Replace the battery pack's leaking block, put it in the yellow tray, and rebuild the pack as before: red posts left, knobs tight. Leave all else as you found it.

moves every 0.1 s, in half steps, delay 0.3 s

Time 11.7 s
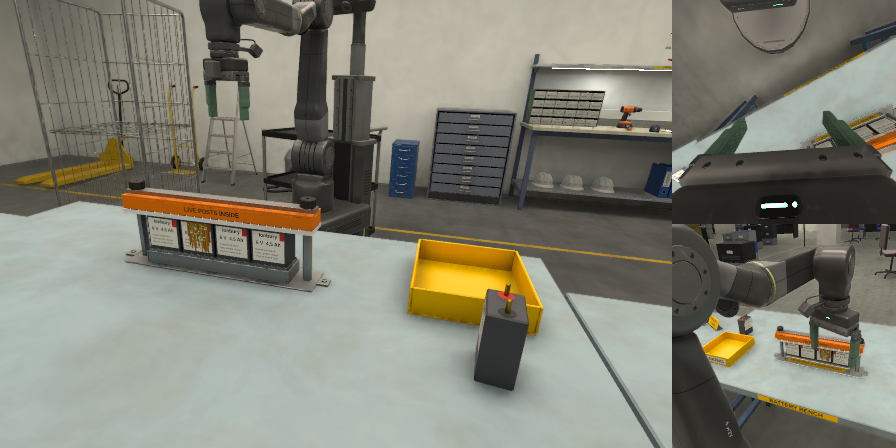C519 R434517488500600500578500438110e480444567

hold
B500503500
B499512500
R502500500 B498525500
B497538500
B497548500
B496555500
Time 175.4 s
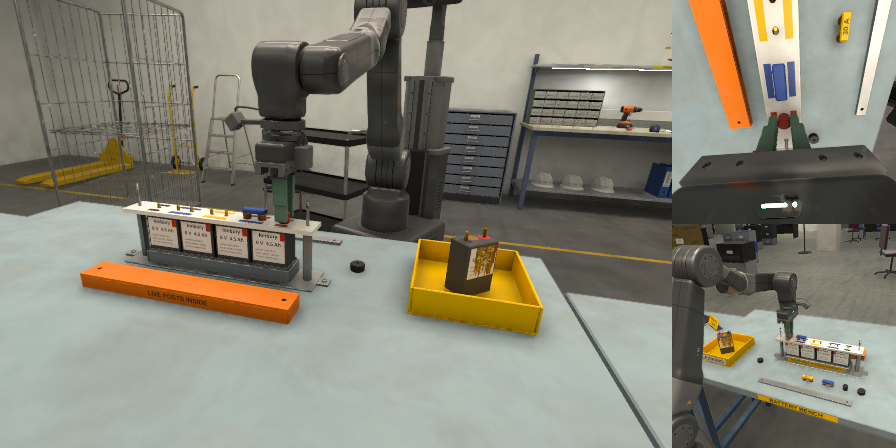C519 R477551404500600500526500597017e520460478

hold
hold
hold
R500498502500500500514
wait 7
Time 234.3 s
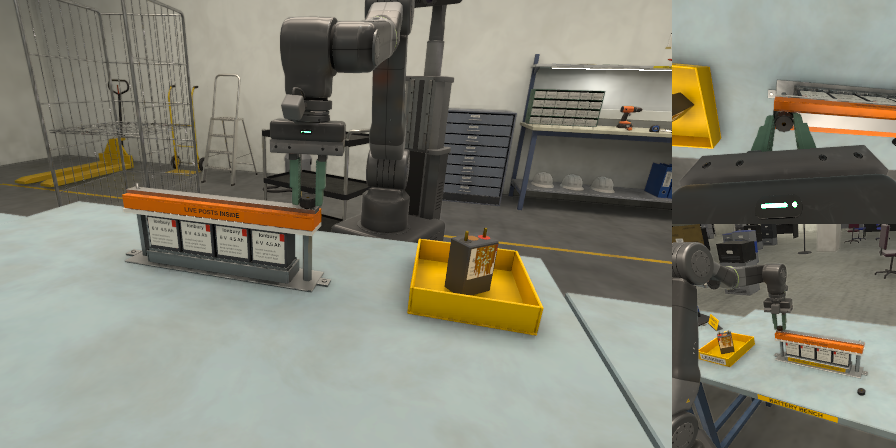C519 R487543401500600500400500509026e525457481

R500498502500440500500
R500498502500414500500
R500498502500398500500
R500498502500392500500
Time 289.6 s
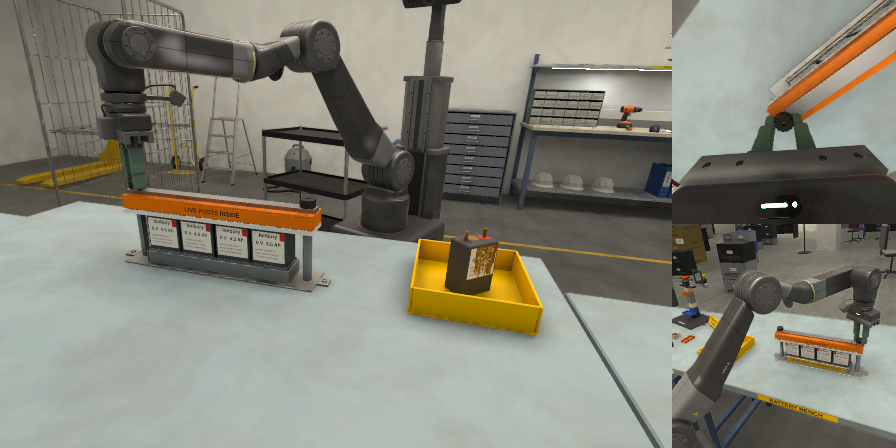C519 R407544422500600500561501421026e483478475

R502498502498578500500
R502498502498578500500
R502498502498580500500
R502498502498580500500
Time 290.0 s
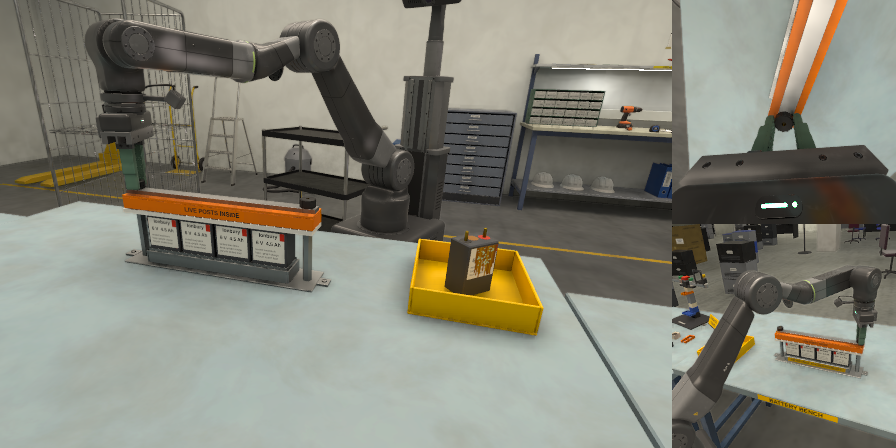C519 R407544422500600501512501401026e483478475

R502498502498578500500
R502498502498578500500
R502498502498580502500
R502498502500580502500
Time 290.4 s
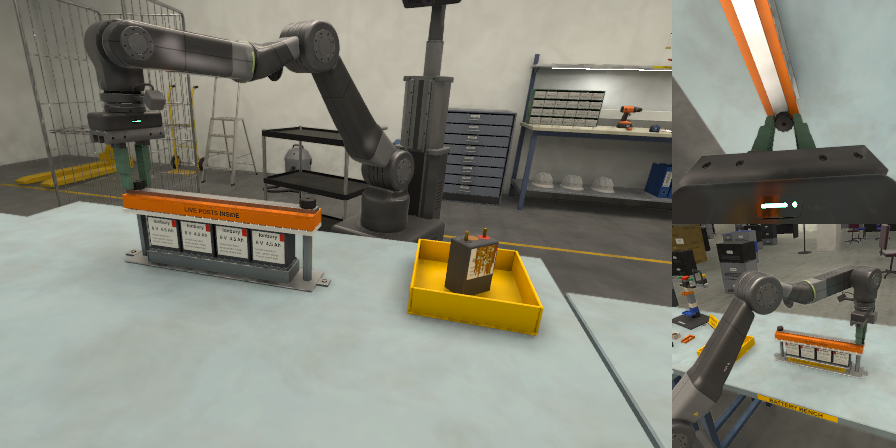C519 R407544422500600501448501415026e483478475

R502498502500580502500
R502498502500580502500
R502498502500578502500
R502498502500578502500
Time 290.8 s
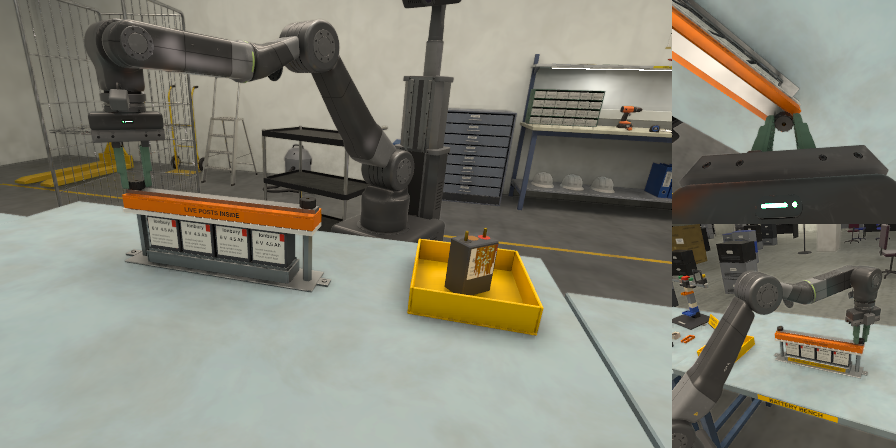C519 R407544422501600500409501459026e483478475

R502498502500580502500
R502498502500578502500
R502498502500574502500
R502498502500550502500
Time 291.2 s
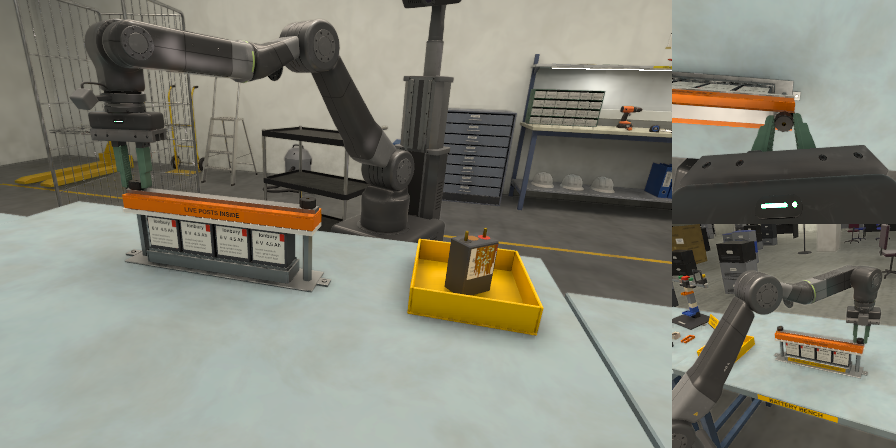C519 R407544422501600500402501517026e483478475

R502498502500522500500
hold
hold
R502498502500504500511
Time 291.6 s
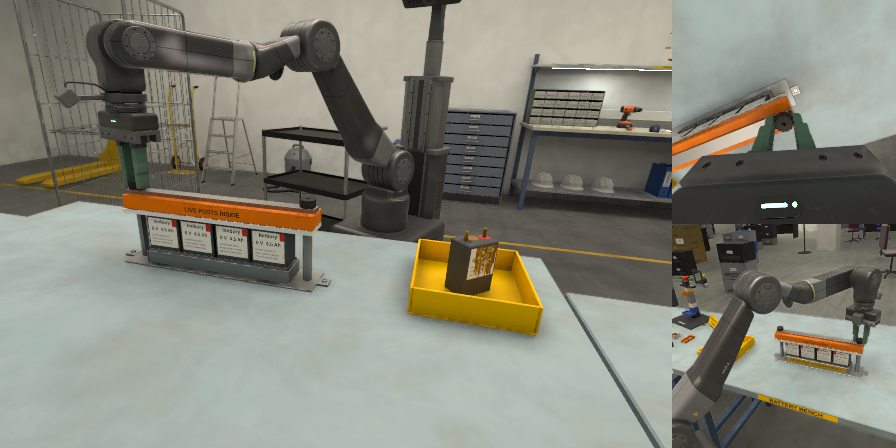C519 R407544422500600500417500555026e484477476

hold
hold
hold
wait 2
R500498500500490500500
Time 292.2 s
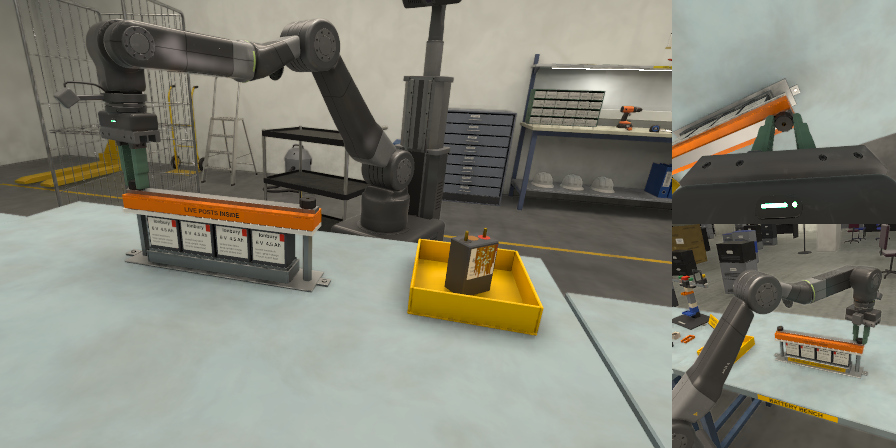C519 R407544422500600500418500557034e483478476

R500498500500460500500
R502500502500430500500
R502498502500408500500
R502498500500396500500
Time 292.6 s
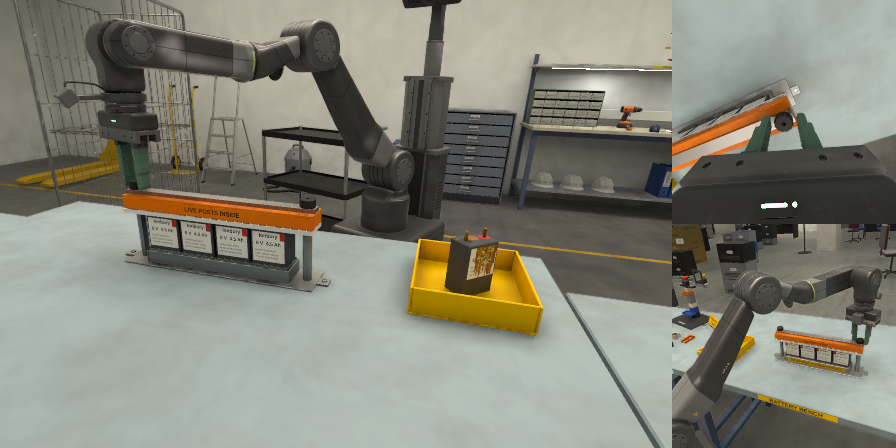C519 R407544422500600500415500552037e483478475

R502498500500392500500
R502498502500392500500
R502498502500392500500
R502498502500390500500
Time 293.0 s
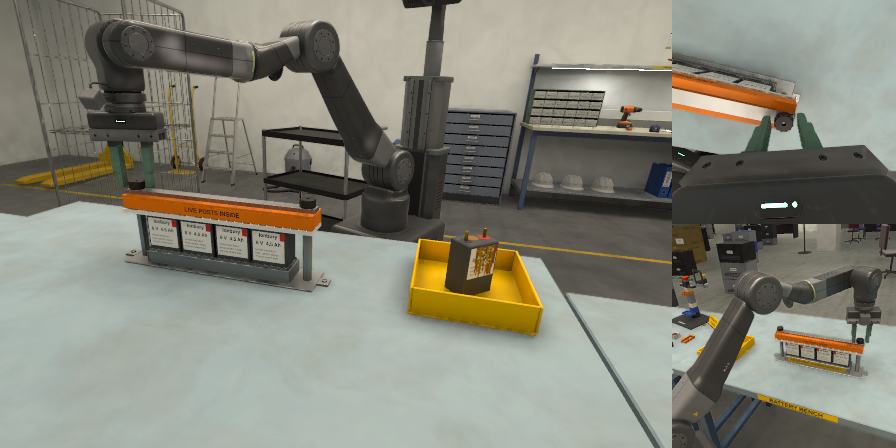C519 R407544422500600500401500484037e483478475

R502500502500390500500
R502498502500396500500
R502498500500410500500
R502498500500434500500
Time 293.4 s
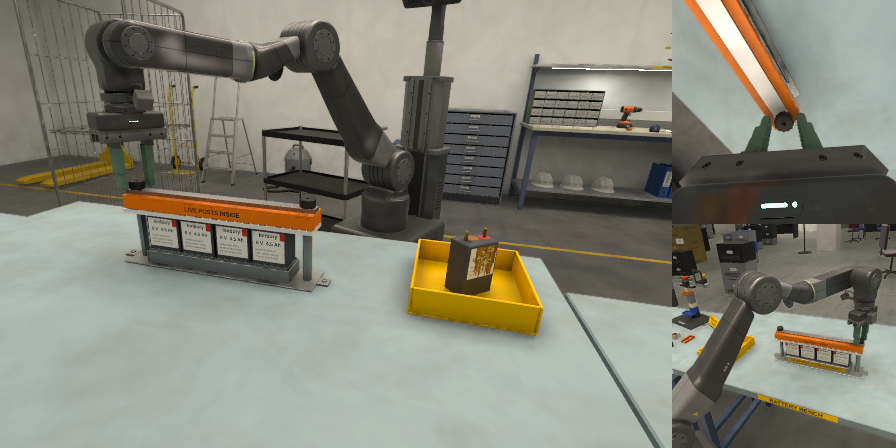C519 R407544422500600500445500417037e483478475

R502500502500466500500
hold
hold
R500498502500502500463
